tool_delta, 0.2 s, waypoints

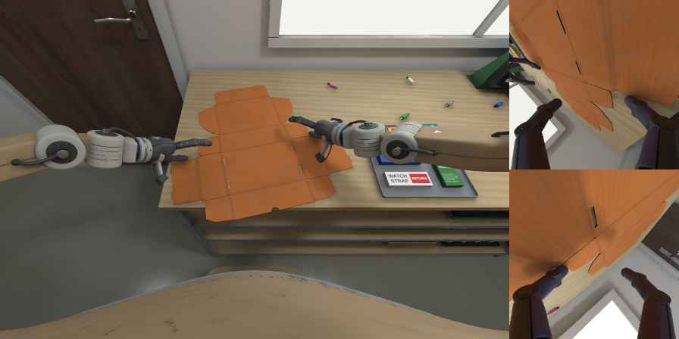R 155 535 486, -46 57 68, -77 -64 1, 82, tips 0 -48 146, 0 50 147. L -177 529 386, 57 67 47, -77 64 1, 97, tips 0 55 146, 0 -58 146. Base. Head 0 58. Camera 1400, 0 85 52, 100 0 0

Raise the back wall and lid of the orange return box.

R531503477500511501506t500494500i500500500 L509510489500504500508t500508499i500500500 B500500500
